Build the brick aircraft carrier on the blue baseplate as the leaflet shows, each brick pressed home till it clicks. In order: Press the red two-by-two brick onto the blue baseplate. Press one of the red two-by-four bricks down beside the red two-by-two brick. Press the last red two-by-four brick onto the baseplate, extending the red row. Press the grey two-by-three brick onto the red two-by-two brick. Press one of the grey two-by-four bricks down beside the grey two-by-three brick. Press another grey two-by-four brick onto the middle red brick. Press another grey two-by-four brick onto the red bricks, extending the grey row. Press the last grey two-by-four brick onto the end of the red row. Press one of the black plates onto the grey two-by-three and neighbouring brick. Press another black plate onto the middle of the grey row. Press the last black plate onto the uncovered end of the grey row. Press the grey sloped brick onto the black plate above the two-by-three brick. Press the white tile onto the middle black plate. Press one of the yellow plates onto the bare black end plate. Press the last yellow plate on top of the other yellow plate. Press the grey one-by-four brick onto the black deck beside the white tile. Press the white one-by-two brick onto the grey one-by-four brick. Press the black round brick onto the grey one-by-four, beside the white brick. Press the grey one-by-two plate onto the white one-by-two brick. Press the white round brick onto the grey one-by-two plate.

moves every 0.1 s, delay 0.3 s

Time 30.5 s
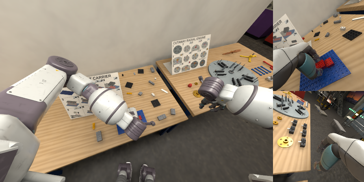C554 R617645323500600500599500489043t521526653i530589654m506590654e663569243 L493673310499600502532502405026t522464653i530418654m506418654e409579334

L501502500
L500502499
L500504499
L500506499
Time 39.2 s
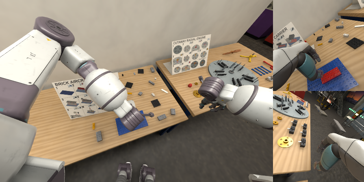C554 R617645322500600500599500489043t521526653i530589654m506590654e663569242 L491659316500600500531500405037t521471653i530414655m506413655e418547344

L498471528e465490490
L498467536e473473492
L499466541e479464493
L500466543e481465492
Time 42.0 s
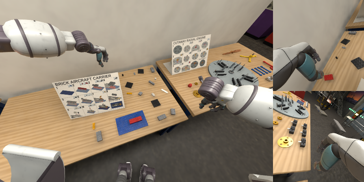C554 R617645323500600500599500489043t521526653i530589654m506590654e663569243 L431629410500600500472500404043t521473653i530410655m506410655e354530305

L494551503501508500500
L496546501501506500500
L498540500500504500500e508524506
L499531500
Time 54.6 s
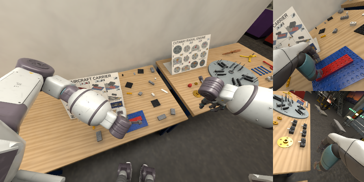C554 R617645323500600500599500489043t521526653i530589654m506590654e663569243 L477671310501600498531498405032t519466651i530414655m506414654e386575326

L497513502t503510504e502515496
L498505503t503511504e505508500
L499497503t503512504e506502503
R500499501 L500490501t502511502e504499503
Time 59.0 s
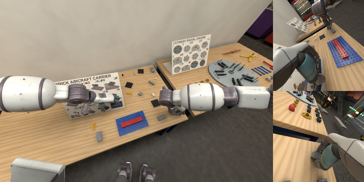C554 R572676328500600501599500488029t522533654i530583655m506582655e636571293 L453654326500600500410500457075t521490653i530395655m506394654e337545277

Rt502527492i500486495m501492497
Rt503529491i500483495m501490497
Ri500482495
R499496500
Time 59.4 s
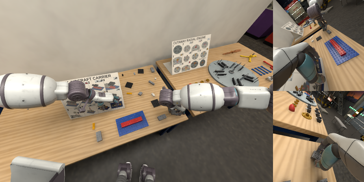C554 R572676328500600500599500488026t522535653i530582654m506582654e636571293 L452654327500600500407500463075t521490653i530395655m506394654e337545278

R498488499500502500500m500489496
R493480498500506500500i499482494
R483476496500511500500e491489514
R473477495500515499500e481483526
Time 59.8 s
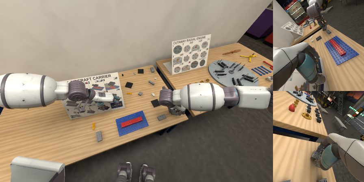C554 R571674328500600501599500487026t522536653i530581654m506582654e636570293 L452654327500600500407500463075t521490653i530395655m506394654e337545277

R466480495499518499500e473480533
R462485493499519499500e469481534
R460488492499518500500e467484533
R458490492499518500500e466488529
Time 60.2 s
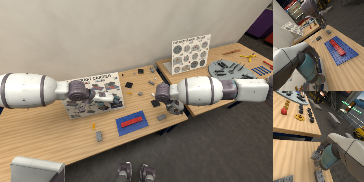C554 R561664326500600501594500467026t522536653i530581654m506582654e629564302 L452654327500600500407500463075t521490653i530395655m506394654e337545278

R457493491499519500500e468499523
R456495491499519500500
R456499490498518500500
R457499492499518501500
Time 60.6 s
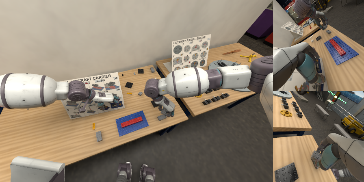C554 R544660322501600502582500443026t522536653i530581654m506582654e616560314 L452654327500600500407500463075t521490653i530395655m506394654e337545278

R457501492499518501500
R458503492499518500500
R459505492500518500500
R463507493500519501500
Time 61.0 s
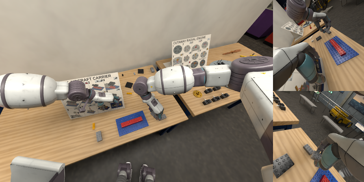C554 R525659318501600500564499423026t522536653i530581654m506582654e605567318 L452654327500600500407500463075t521490653i530395655m506394654e337545278

R468511493499519501500
R476514495500515501500e490514499
R487516497500509501500e494510499
R495513499500505501500
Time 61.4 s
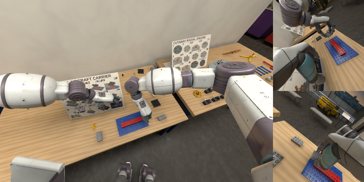C554 R509662314502600499541498409026t522536653i530581654m506582654e596575320 L452654327500600500407500463075t521490653i530395655m506394654e337545278

hold
hold
hold
hold
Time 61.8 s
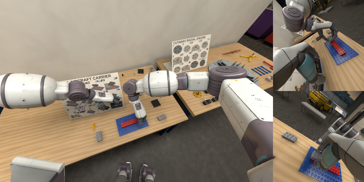C554 R506667313501600499532498405026t522536653i530581654m506582654e594578319 L452654327500600500407500463075t521490653i530395655m506394654e337545277

R501503499500498500500
R501504498500497500500
R500504498
R500503499
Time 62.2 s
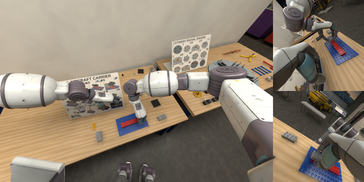C554 R506668313501600499533499406026t522536653i530581654m506582654e594578319 L452654327500600500407500463075t521490653i530395655m506394654e337545278

R500503500
R500503500
R500507500
R499512500
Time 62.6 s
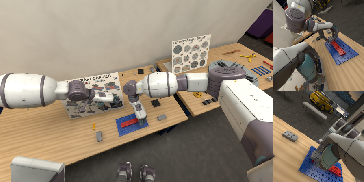C554 R506669313501600499535499406025t522536653i530581654m506582654e594579319 L452654327500600500407500463075t521490653i530395655m506394654e337545278

R499511501
hold
R500509500
hold
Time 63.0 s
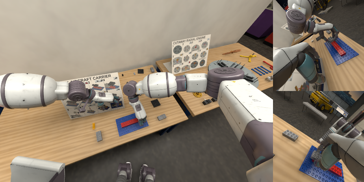C554 R506670313501600499535499406025t522536653i530581654m506582654e593580320 L452654327500600500407500463075t521490653i530395655m506394654e337545278

Rt502521494i500487496m500493498
R500506500t500507498i500496499m500498499
R501502500t500499500i500501500m500501500
R501501500
R501499501i500501500m500501500
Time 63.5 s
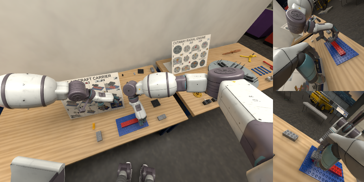C554 R506670313501600499535499406026t522536653i530582654m506582654e593580319 L452655327500600500407500463075t521490653i530395655m506394654e337545278

Rt501500500i500501500m500501500
R501497500t500498500i500502500m500502500
R500490499i500502500m500502500
R501481500500499500500
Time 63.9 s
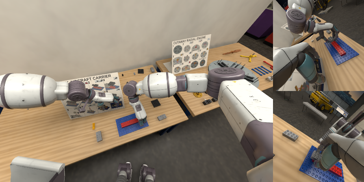C554 R506670313501600499535499406030t522533653i530584654m506584654e594579319 L452654327500600500407500463075t521490653i530395655m506394654e337545277

R506475501500493500500t500499500i499500500
R513474503500487500500t500497500i500501500m500501500 L501500499
R520477504500483500500t500494500i500505500m500505500 L507495499
R526481505500481500500t500491500i500508500m500508500 L515490498
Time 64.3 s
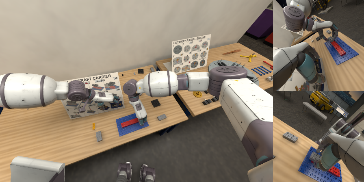C554 R507664313501600499536499407033t522532653i530586654m506586654e595575320 L452654327500600500407500463075t521490653i530395655m506394654e337545278

R530484506500481499500t500489500i500511500m500511500e512472502 L528490496
R533486507500481499500t500488500i500511500m500511500e510461505 L540492495
R535488508500481499500t500488500i500512500m500511500e513463502 L548494495
R537490508499481499500t500490500i500509500m500509500e518473496 L552496494
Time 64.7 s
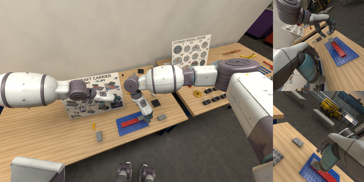C554 R516655315500600500559500419046t522525653i530591654m506592654e600565321 L457652326500600500407500462075t521490653i530395655m506394654e339545282

R538490508499481499500t500494500 L554497494
R539491508500482500500 L554498492
R540493508500481500500 L554501492
R540492509501481499500 L554502493e542523539
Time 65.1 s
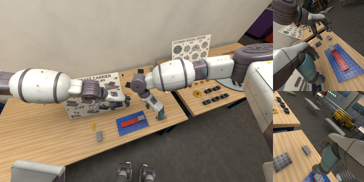C554 R531650318501600499579499439072t522512653i530605654m506604654e608552319 L478649324500600499407500463075t521490653i530395655m506394654e351552299

R541493509501481499500 L553504493e545523537
R542494509500481499500 L553505493e547524533
R542495508500481500500 L553507493e549526529
R542494509501481500500 L553507493e550524526
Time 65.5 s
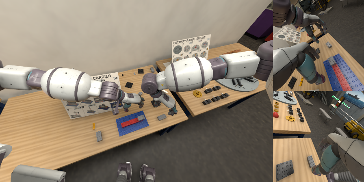C554 R548646322501600500593499464075t522510653i530605654m506606654e620544313 L501649321500600499407500463075t521490653i530395655m506394654e369562316

R542496508501482500500 L553511492e551526523
R542496509501482499500e534488466 L552513493e552526519
R543497509500481499500 L549517494e550526514
R543497509500481500500 L545520495e546526509
